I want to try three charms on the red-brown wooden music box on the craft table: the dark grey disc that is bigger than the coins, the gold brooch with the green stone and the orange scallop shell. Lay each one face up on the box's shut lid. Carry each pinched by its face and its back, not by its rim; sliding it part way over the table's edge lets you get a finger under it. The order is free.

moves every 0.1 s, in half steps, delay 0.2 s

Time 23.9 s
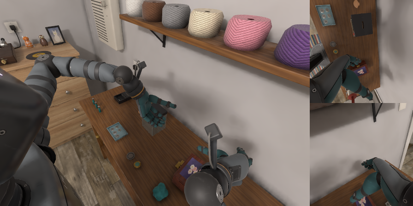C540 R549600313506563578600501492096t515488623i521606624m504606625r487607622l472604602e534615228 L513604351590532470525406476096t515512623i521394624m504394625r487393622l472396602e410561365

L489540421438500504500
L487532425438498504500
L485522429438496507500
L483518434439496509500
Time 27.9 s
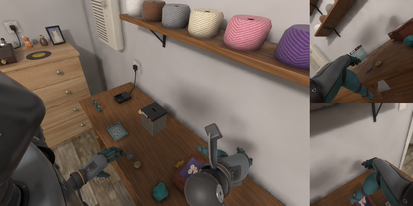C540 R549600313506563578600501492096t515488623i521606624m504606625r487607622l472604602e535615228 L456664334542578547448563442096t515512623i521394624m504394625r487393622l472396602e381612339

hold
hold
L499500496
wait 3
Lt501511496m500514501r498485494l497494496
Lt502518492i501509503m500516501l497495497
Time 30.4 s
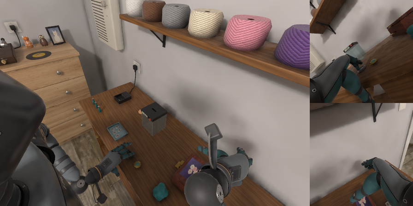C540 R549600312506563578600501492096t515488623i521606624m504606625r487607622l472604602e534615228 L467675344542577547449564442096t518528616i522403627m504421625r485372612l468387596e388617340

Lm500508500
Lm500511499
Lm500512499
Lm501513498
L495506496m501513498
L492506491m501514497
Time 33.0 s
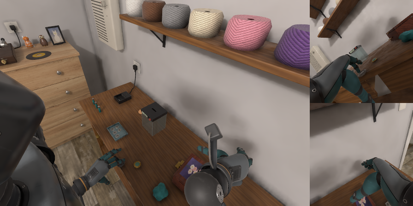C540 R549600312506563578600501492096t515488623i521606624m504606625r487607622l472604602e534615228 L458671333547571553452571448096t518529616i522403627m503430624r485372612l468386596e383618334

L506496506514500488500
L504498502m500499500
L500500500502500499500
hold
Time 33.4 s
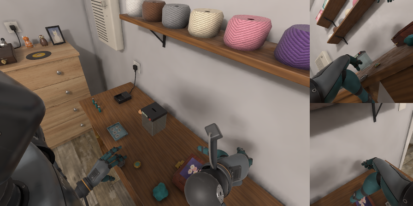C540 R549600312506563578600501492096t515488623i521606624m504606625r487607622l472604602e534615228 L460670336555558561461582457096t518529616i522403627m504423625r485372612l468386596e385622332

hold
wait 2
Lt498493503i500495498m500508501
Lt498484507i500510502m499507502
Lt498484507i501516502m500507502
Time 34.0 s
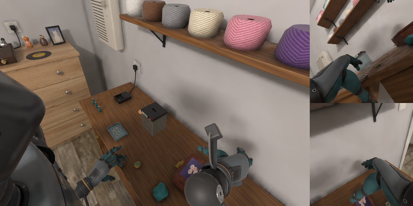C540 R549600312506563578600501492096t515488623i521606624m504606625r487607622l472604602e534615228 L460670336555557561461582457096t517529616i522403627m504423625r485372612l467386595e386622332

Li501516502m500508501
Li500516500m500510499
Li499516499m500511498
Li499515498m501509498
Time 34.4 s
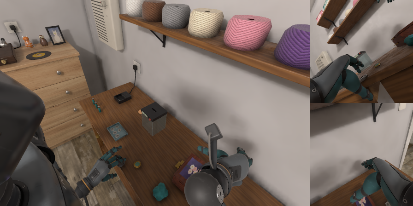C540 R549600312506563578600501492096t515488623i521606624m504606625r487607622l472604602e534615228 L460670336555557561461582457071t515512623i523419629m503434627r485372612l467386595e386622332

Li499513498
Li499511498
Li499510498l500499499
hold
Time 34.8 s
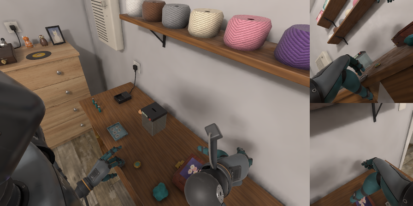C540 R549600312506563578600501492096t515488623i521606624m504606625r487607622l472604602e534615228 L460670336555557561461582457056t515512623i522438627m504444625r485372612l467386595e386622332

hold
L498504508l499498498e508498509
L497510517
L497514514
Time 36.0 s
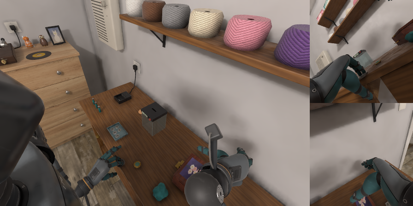C540 R549600312506563578600501492096t515488623i521606624m504606625r487607622l472604602e534615228 L459672338555557561462582458053t515512623i522444626m503443626r485372612l467386596e387622332

L491506489i499500499m502507496
Li499501499
L497506495i499500499
Li499503499m500505498
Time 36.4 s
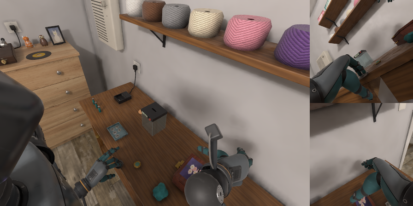C540 R549600312506562578600501492096t515488623i521606624m504606625r487607622l472604602e534615228 L458672336555557561462582458053t515512623i521444626m505444625r485372612l467386595e386622332

Li499504499
Lt499495501i500501499
Lt498488502i500499500l499498498
Lt496480503i501499500
Lt496482502m500505498
Lt498483501i501504500
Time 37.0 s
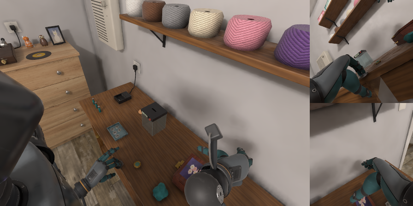C540 R549600312506563578600501492096t515488623i521606624m504606625r487607622l472604602e534615228 L457672336555557561462582458045t513503625i520443625m505444625r485372612l467386595e386622332

Lt501483501
Lt502484500
Lt503484499i499505498
Lt503484498
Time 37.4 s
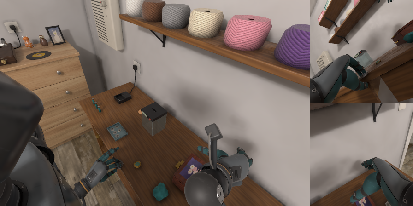C540 R549600312506562578600501492096t515488623i521606624m504606625r487607622l472604602e534615228 L457672336555557561462582458022t511481627i522444626m505444625r485372612l467386595e386622331

Lt503484497i498503498
Lt503485497i499504498
Lt503485497i499505498
Lt503485496m500505498
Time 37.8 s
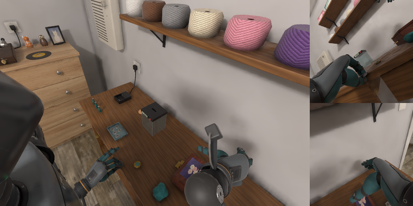C540 R549600312506562578600501492096t515488623i521606624m504606625r487607622l472604602e534615228 L457672336555557561462582458008t514466626i520444626m505443625r485372612l467386595e386622331

L498502497t502485496i500506499
L495490496t502485496i501506499
L495474496t502485496i501507498
L498460494t501488496i500509497
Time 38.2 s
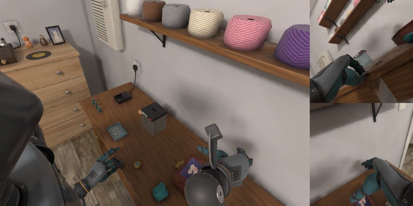C540 R549600312506563578600501492096t515488623i521606624m504606625r487607622l472604602e534615228 L457671335555557561462582458004t515460625i521441627m504442626r485372612l467386595e386622331

L507448493500502500500
L526440495500508500500
L542438499500510500500
L553438501502512499500
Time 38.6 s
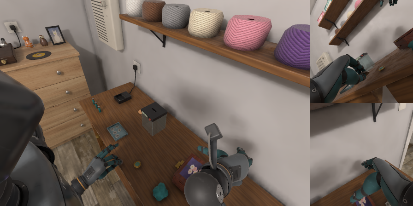C540 R549600312506562578600501492096t515488623i521606624m504606625r487607622l472604602e534615228 L458662334555558560461582458002t516458625i522441627m504442626r485372612l467385595e383618334

L557438499502514499500
L561442498500514500500e519492528
L567448500500516500500
L574458500500518500500
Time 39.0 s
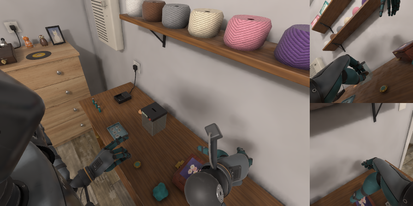C540 R549600313506563578600501492096t515488623i521606624m504606625r487607622l472604602e534615228 L471648335561558554456582462002t516458625i522441627m504442626r485372612l467385595e384614339

L580468498499520498500
L585480495499522498500
L588490495500522500500
L589496497500522500500
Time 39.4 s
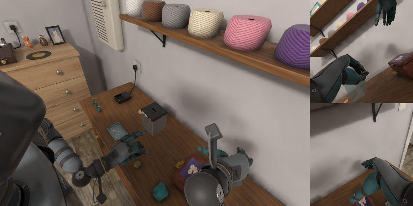C540 R549600312506563578600501492096t515488623i521606624m504606625r487607622l472604602e534615228 L488640334568558545451581468002t516458625i522441627m504442626r485372612l467385595e390615344

L590500499500524500500
L588500500500524500500
L586502496500522500500
L582506497499518498500
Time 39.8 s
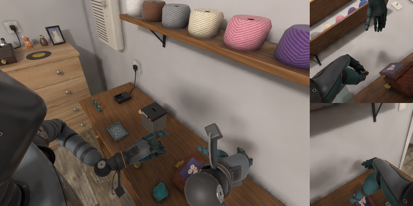C540 R549600312506563578600501492096t515488623i521606624m504606625r487607622l472604602e534615228 L509639334574558532446581478002t516458625i522441627m504442626r485372612l467385594e401619346

L578508499497516499500
L573510498498514501500
L565512498500512500500
L554514498500510500500e550502501
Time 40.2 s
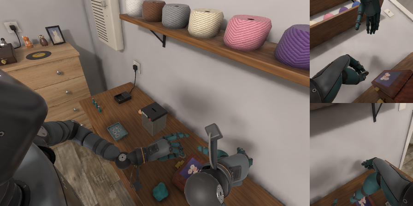C540 R549600312506563578600501492096t515488623i521606624m504606625r487607622l472604602e534615228 L528640333578558521444581485002t516458625i522441627m504442626r485372612l467385594e414622348

L540510500500508500500
L521506499
L503502498
hold
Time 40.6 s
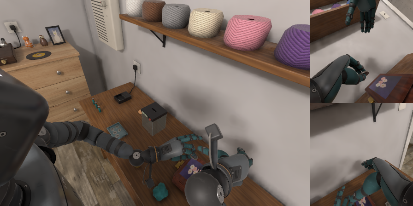C540 R550600312506563578600501492096t515488623i521606624m504606625r487607622l472604602e534615228 L539642332580559516442581489002t516458625i522441627m504442626r485372612l467385594e424623348

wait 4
L497500499
hold
hold
L501514502
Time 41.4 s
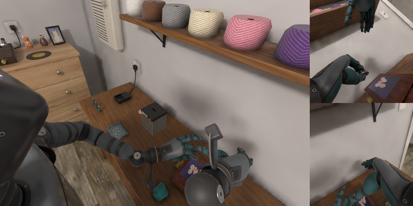C540 R549600312506562578600501492096t515488623i521606624m504606625r487607622l472604602e534615228 L539642332580559516442581489002t516458625i522441627m504442626r485372612l467385594e425623347

L503530505
L504532502
L503528501
L500522500
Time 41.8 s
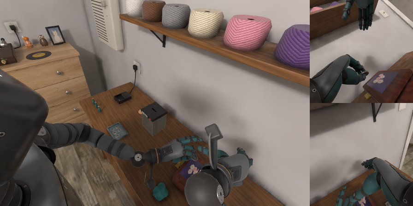C540 R549600312506563578600501492096t515488623i521606624m504606625r487607622l472604602e534615228 L539647333580559516442581489002t516458625i522441627m504442626r485372612l467385594e425624346

L498516501
hold
hold
hold
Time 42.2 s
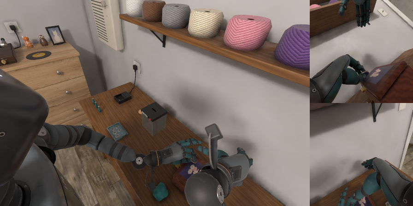C540 R549600312506562578600501492096t515488623i521606624m504606625r487607622l472604602e535615228 L540651334580558516443581489002t516458625i522441627m504442626r485372612l467385594e426626344

hold
Lt500503501i500496500m500496500
Lt499504501i499496500
Lt499504501i499496500m501496500
Lt500501500i499496500m501496499
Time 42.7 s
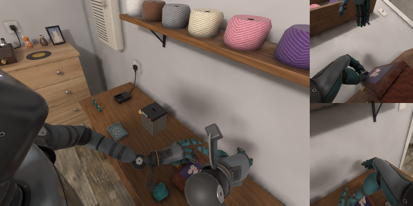C540 R549600312506562578600501492096t515488623i521606624m504606625r487607622l472604602e534615228 L540651333580559516442581489005t516460625i522439627m504440626r485372612l467385594e426626344

Lt500499499i501495500m500496499
Lt500498499i501494501m500496500
Li501493501m500494501
Lt500499500i501493501m500494501
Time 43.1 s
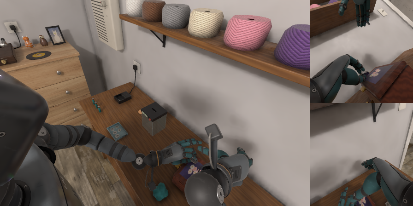C540 R549600312506562578600501492096t515488623i521606624m504606625r487607622l472604602e534615228 L540651333580559516443581489011t515461625i521434627m505435625r485372612l467385594e426626344

Lm500494500
Lm500494500
Lm500495500
hold
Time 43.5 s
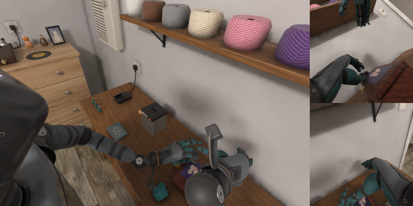C540 R549600312506562578600501492096t515488623i521606624m504606625r487607622l472604602e534615228 L540651333580559516442581489018t515459625i523426628m505428626r485372612l467385594e426626344

L496500498
L482500495
L467498493
L458498491
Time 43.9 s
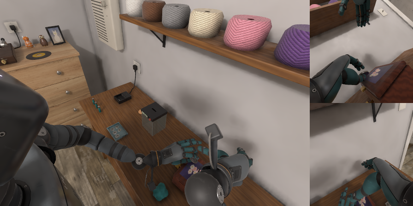C540 R550600312506562578600501492096t515488623i521606624m504606625r487607622l472604602e534615228 L539651333580558516443581489020t515459625i523426628m505424626r485372612l467385594e426626344

L456494491
L450478490t501495498i499496499m499499500
L443464489498500501500
L429462489497496507500t501495498i499496499
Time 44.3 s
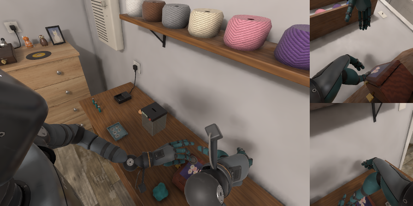C540 R549600312506562578600501492096t515488623i521606624m504606625r487607622l472604602e534615228 L530650331580559516442581489020t515459625i523426628m505424626r485372612l467385594e419625345

L414470489496492512500t501496498i499497499m500499499
L407484489495488515500t501496498
L404496491493484519500i500499499
L402502492491482520500t501497498i500501499
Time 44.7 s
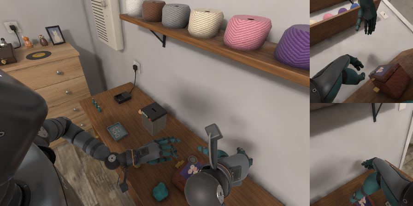C540 R549600312506562578600501492096t515488623i521606624m504606625r487607622l472604602e534615228 L513643329575564518438577484016t517453622i521421627m504422625r485372612l467385594e406619349

L402506492493482522500t501497498i500502499
L402514492493482522500t501497498
L405524493491484520500t500497499
L410536494493484519500t500498499
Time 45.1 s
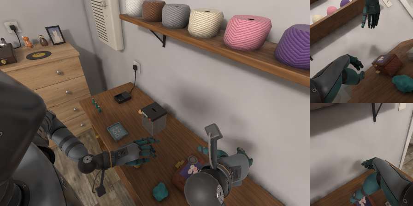C540 R549600312506562578600501492096t515488623i521606624m504606625r487607622l472604602e534615228 L491644328561576523430565471012t518449619i521422625m504422625r485372612l467385594e392610350

L416544495495484518500
L423552495494486516500
L432558494494490513500
L449550495497492509500
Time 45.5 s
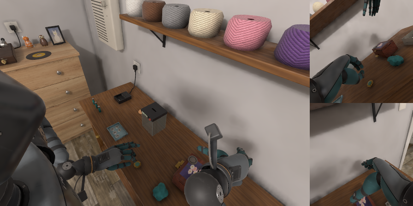C540 R549600312506563578600501492096t515488623i521606624m504606625r487607622l472604602e534615228 L471652327547585525426553459009t518446618i521422625m504422625r485372612l467385594e384602349

L467536497498494508500
L483520497
hold
hold
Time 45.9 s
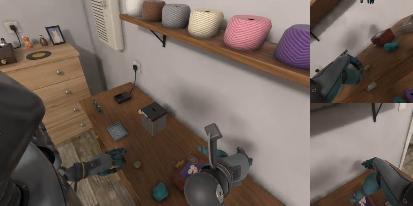C540 R549600313506563578600501492096t515488623i521606624m504606625r487607622l472604602e534615228 L461662327540588525425547454009t518446618i521422625m504422625r485372612l467385594e381601347

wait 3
L502500499
hold
L501500497
hold
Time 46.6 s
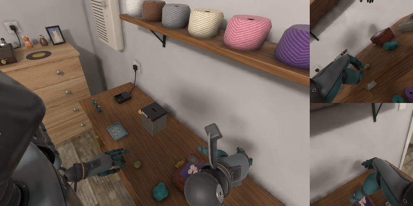C540 R549600313506563578600501492096t515488623i521606624m504606625r487607622l472604602e534615228 L461662327540588525425547454009t518446618i521422625m504422625r485372612l467385594e381601347

hold
Lt499506503
Lt500511504
Lt502513504
Lt502520506
Lt502520505
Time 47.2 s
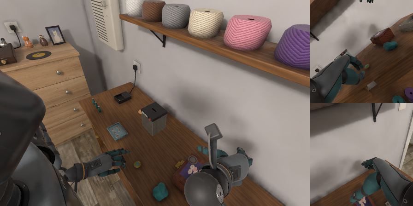C540 R549600313506563578600501492096t515488623i521606624m504606625r487607622l472604602e534615228 L461662326540588525425547454015t517452621i521422625m504422625r485372612l467385594e381602347

Lt502521503
Lt502521501
Lt501521500
Lt499521498
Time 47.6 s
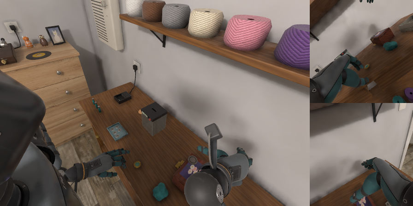C540 R549600313506563578600501492096t515488623i521606624m504606625r487607622l472604602e534615228 L461662326540588525425547454038t520475627i521422625m504422625r485372612l467385594e381602347

Lt498520497
Lt498520495
Lt498519494
Lt499516494
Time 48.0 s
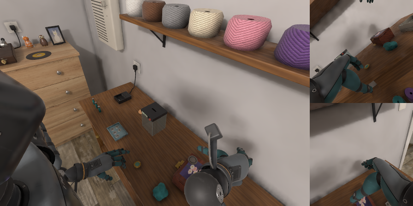C540 R549600313506563578600501492096t515488623i521606624m504606625r487607622l472604602e534615228 L461662326540588525425547454064t520502626i521422625m504422625r485372612l467385594e381602347

Lt499511495
Lt499510495
Lt499508495
Lt500506496
